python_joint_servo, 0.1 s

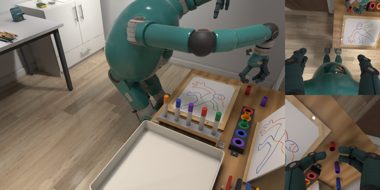R joints 121 47 -81 78 99 -88 12, 589 -84 868, 0 0 -100, 70 71 0, 27, tips 0 -23 129, 12 22 131, -12 21 131. L joints 140 45 -53 97 -58 115 6, 371 23 1128, 0 0 -100, 0 -100 0, 126, tips 0 75 145, 12 -74 147, -12 -74 147. Torso joints 361. Base. Camera 594 -1041 1424, -42 68 -60, 86 51 -1
right.servo_j([2.105, 0.821, -1.412, 1.354, 1.726, -1.539, 0.201])
right.gripper.move(0.027)
right.move_thumb(0.000, -0.023, 0.129)
right.move_index(0.012, 0.022, 0.131)
right.move_middle(-0.012, 0.021, 0.131)
left.servo_j([2.449, 0.790, -0.932, 1.692, -1.014, 2.014, 0.100])
left.gripper.move(0.126)
left.move_thumb(0.000, 0.075, 0.145)
left.move_index(0.012, -0.074, 0.147)
left.move_middle(-0.012, -0.074, 0.147)
torso.move(0.361)
base.move(0.000, 0.000, 0.000)

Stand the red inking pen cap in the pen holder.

right.servo_j([2.087, 0.817, -1.415, 1.357, 1.713, -1.523, 0.203])
right.move_thumb(0.000, -0.022, 0.129)
right.move_index(0.012, 0.021, 0.131)
right.move_middle(-0.012, 0.022, 0.131)
